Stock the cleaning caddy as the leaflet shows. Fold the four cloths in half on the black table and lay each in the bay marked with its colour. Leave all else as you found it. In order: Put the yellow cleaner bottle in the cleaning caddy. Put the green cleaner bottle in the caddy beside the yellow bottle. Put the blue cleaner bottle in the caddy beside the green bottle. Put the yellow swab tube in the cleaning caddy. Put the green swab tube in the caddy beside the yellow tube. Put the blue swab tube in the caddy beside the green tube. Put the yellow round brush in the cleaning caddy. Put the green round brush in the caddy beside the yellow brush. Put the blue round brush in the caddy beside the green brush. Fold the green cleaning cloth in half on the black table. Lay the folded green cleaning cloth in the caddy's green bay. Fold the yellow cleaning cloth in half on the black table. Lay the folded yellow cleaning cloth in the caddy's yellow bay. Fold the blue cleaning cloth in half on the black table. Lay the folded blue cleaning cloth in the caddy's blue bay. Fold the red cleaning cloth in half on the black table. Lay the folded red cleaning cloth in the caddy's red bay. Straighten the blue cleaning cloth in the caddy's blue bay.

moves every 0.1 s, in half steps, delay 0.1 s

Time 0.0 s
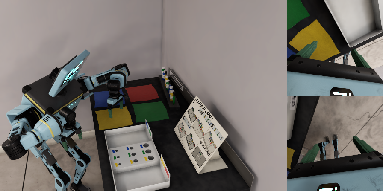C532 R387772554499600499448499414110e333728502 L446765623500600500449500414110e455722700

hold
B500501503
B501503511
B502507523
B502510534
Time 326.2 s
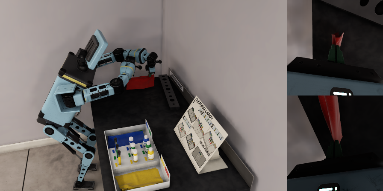C532 R463771758491594533522534409002e446737668 L507771768492594533523534409002e443726785

hold
hold
hold
hold
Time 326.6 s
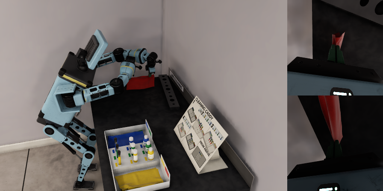C532 R463771758491594533522534409002e446737668 L507771768491594533523534409002e443726785

hold
hold
hold
hold
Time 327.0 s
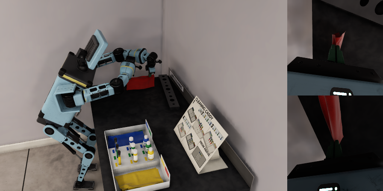C532 R463771758491594533522534409002e446737668 L507771768491594533523534409002e443726785

hold
R500506498 L500506498
R502514494500500498500 L502514494
R504520486498500498500 L504520486
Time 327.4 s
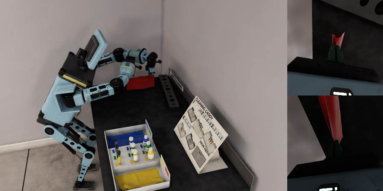C532 R463771757491594533522534409002e446737667 L507771768492594533523534409002e443726785

R506522478496500498500 L504522476498502498500
R508520468494500498500 L506520466494502498500
R508518460492500498500 L510518462490500498500
R508518458490500498500 L510518458490500498500
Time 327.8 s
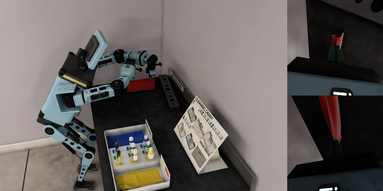C532 R465776753493595531523532408002e448739663 L508776763493595531522532408002e444728782

R512520458492500500500 L510520456492500498500
R510522458494500500500 L510522458494500498500
R510526458494500500500 L510526460496500498500
R510528460494500498500 L510530462496500498500
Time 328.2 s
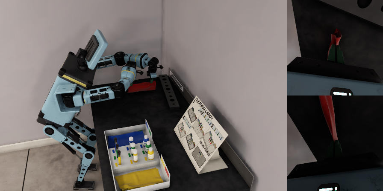C532 R467780745494596526523526406002e449741657 L510779755494596526523526406002e445732776

R510530464494500498500 L510532464494500498500
R508534466494500498500 L508534464494500498500
R508536468492500498500 L508536468494500498500
R506536472492500498500 L508536472492500498500
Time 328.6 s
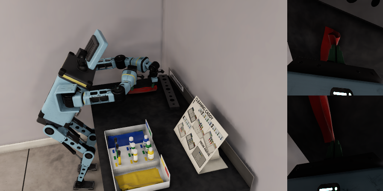C532 R469786736495598521523522405002e450744651 L512786747495597522523522405002e446736769

R508536474492500498500 L506536474492500498500
R506536478494500500500 L506534478492500498500
R504532482494500500500 L504532482494500498500
R504528484 L504528486496500498500
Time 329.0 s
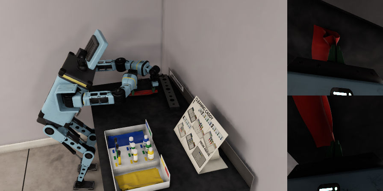C532 R470795729496599516523516404002e450747647 L514795740496599516523516404002e446741765

R504522488498500498500 L502524488
R502516492 L502516492
R500510496 L502510494
hold
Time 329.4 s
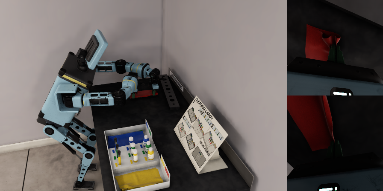C532 R471800727497599514524514404002e450749646 L514800737497599514523514404002e446744763

hold
hold
hold
R500500500500500500529 L500502500500500500529
hold
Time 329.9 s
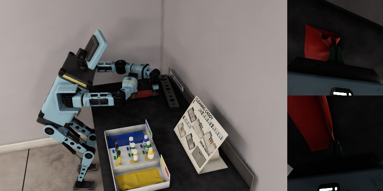C532 R471801727497599514524514404002e450749645 L514801737497599514524514404002e446744763

hold
L500500500
hold
hold
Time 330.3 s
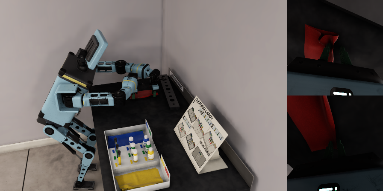C532 R471801727497599514524514404021e450749645 L514801737497599514524515404031e446744763

hold
hold
hold
hold
R500498500498500500500 L500498500498500500500
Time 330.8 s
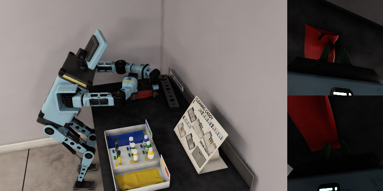C532 R471801726497599514524514404031e450749645 L514801737497599514524514404031e446744763

R500496498496500500500 L500494500496500500500
R500492500492500498500 L502490502492500498500
R500490500490500498500 L502488502490500498500
R500490504488500498500 L500490504488500498500
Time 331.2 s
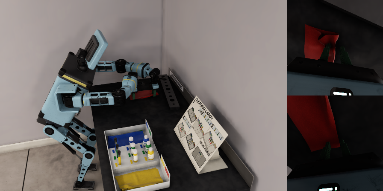C532 R471799726498600509524510403031e450748647 L515799737498599510524510403031e446743765

R498492504486500498500 L500490504486500496500e500486546
R498494506488500498500 L498492506488500496500
R498496504492500498500 L498494504492500498500
L500500500494500500500
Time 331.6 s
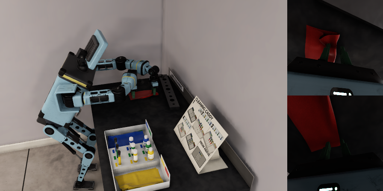C532 R471798727500600501524501403031e450745653 L514797738500600501524501403031e446741774

L500500500
hold
hold
L500494500502498500503
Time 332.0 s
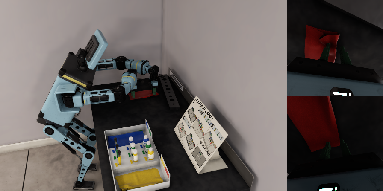C532 R471798727500600500524500403031e450744653 L514797738500600499524499403031e446741776

L502490502502498500511
L504488504500498500500
L506488506500498500513
L506492506498498500500
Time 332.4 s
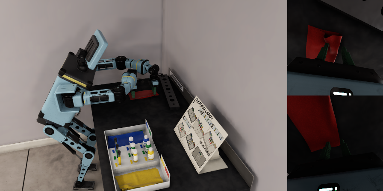C532 R471798727500600500524500403031e450744653 L515795739500600500525500403049e446740775

L506498508498498500512
L506500512498500498500
L506500510498500498513
L506500510
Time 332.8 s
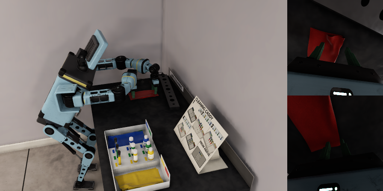C532 R471798727500600500524500403031e450744653 L516795741501600499526498403074e446740776

L506502508498500500508
L506504508
L506506506
L502512504
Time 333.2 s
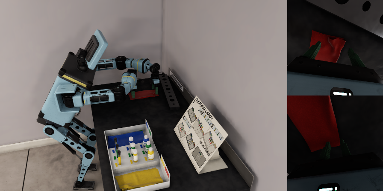C532 R471798727500600500524500403031e450744653 L517795743501600497526497404088e446740776

L500520502
L500522500
L500522500
L500516500
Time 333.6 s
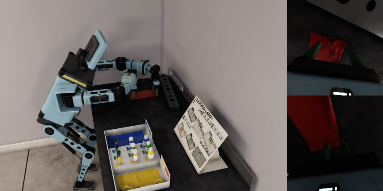C532 R471798727500600500524500403031e450744653 L518799743501600497526497403088e446742776

L500512500
hold
hold
hold
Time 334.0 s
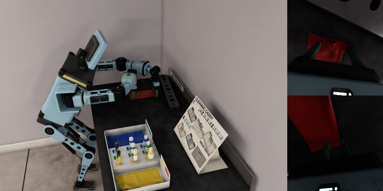C532 R471798727500600500524500403031e450744653 L518801743501600497526497403088e446744776

L500500498500500500497
L502500496
L502500492500500500493
L502502490
L502502490500500500493
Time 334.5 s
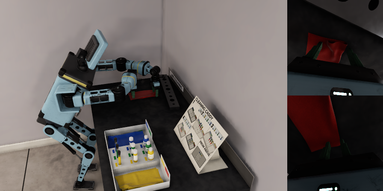C532 R471798727500600500524500403031e450744653 L518801742501600497526497403080e447744775

L502500490
L502500488502500500493
L502502488
L502502490502500500493
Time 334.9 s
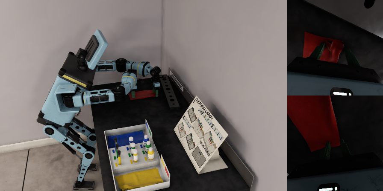C532 R471798727500600500524500403031e450744653 L518801740501600498526498403066e447744771

L502500490
L502500490500500500493
L502500490
L502500490502500502493
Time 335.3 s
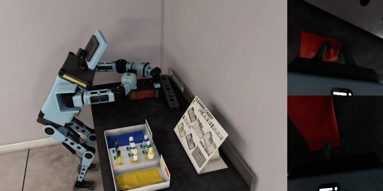C532 R471798727500600500524500403031e450744653 L519802737501600499526499403052e447745767

L502502490
L500502490500502500495
L500500496
hold
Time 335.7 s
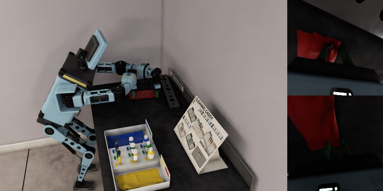C532 R471798727500600500524500403031e450744653 L519802735500600499525499403040e446745762

L502500498
hold
hold
hold
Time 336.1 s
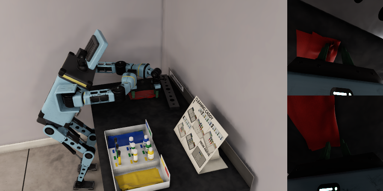C532 R471798727500600500524500403031e450744653 L519802735500600499525499403040e446746761

hold
L500494502
L500490502502498500500
L500484502
L498480500
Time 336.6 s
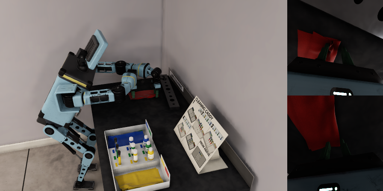C532 R471798727500600500524500403031e450744653 L519801735500600500526500403040e446745761

L498480502
L498482506500500500495
L498486512500504500500
L496492518500506500493
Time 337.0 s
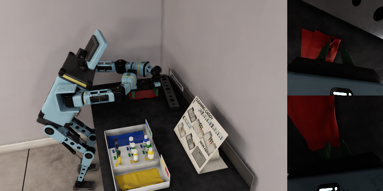C532 R471798727500600500524500403031e450744653 L519797736500600500526500403035e446743763

L494498522500508500500
L494502524500510500494
L492502526500510502500
L492502528500510502493
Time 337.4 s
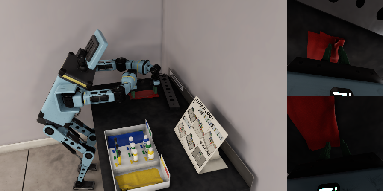C532 R471798727500600500524500403031e450744653 L518796740500600500521500402022e446741771

L492502528500510500500
L492504526500508500500
L494506520500506500500
L498512512500504500500
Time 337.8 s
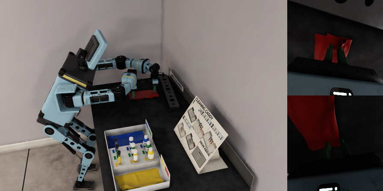C532 R471798727500600500524500403031e450744653 L516796746500600500513500401015e446741779

L500516506500502500500
L500518500500502500497
L500514500
L500510500
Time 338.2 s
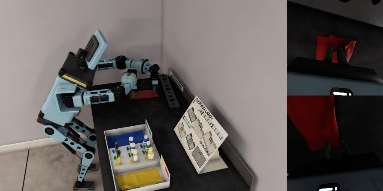C532 R471798727500600500524500403031e450744653 L516799748500600500511500401015e446742781

hold
L500502500
hold
hold
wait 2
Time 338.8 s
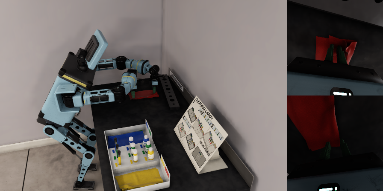C532 R471798727500600500524500403031e450744653 L516801748500600500511500401012e446743781

L500502500
L500504500
L500508500
L500510500
L500510500
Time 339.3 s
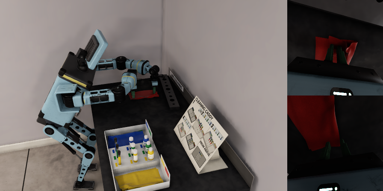C532 R471798727500600500524500403031e450744653 L516802748500600500511500401012e446744781

L500506502
L498504504500498500500
L496504508500496500500
L496504512500494500500
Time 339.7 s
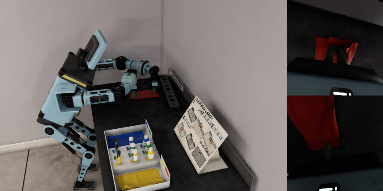C532 R471798727500600500524500403031e450744653 L515803748500600500511500401012e446744782

L496504516500494500500
L494504516500494502500
L494504516500494502500
L494504514500494500500
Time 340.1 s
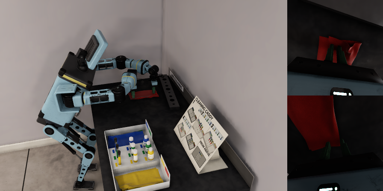C532 R471798727500600500524500403031e450744653 L514803751500600500516500401012e445744785

L496504514500494500500
L496504514500494502500
L494504516500494502500
L494504516500494500500
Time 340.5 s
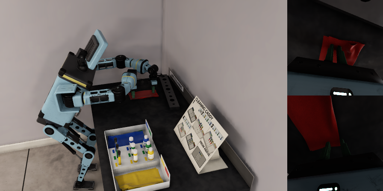C532 R471798727500600500524500403031e450744653 L513803753500600500520500402012e445744788

L494504516502494500500
L494504516502494502500
L494504514500494502500
L496504512500494500500
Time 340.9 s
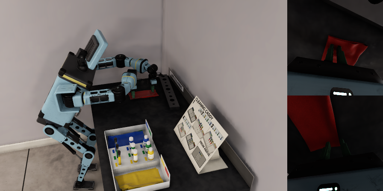C532 R471798727500600500524500403031e450744653 L512803756500600500524500403012e444743792

L498504510
L498504506
hold
hold
L498500504
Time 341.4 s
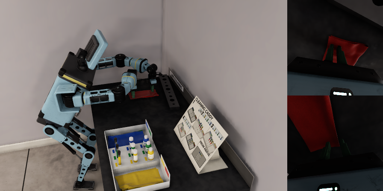C532 R471798727500600500524500403031e450744653 L512803757501600500526500403012e443743794

L498496504
L500488502500500502500
L500480500500500502503
L502480492500500500503
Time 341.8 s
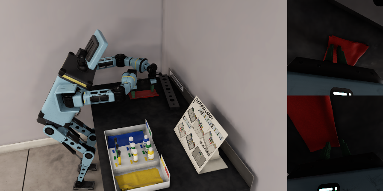C532 R471798727500600500524500403031e450744653 L512802758500600500526500403012e443743794

L502484484500500500500
L504490470
L508496460500502500506
L508498452500504500500
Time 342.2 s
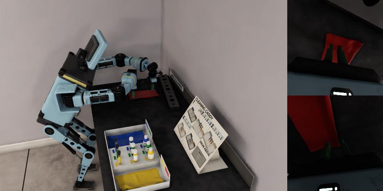C532 R471798727500600500524500403031e450744653 L512798755500600500526500403015e444741790

L508498450500502500503
L508500450500502500500
L508500454
L506500462500502500500
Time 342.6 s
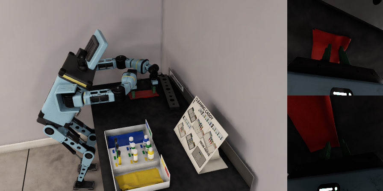C532 R471798727500600500524500403031e450744653 L514797745499600500524500403024e446742780

L504498474
L502500488
L500500496500500500503
L500500500
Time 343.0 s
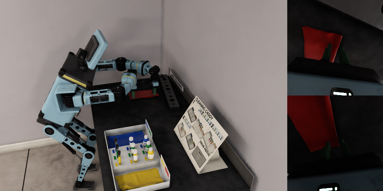C532 R471798727500600500524500403031e450744653 L515797737499600500523500403024e446742773

hold
hold
hold
R502502500 L502502498502502500500
R502504498502502500496e500494494 L504504496
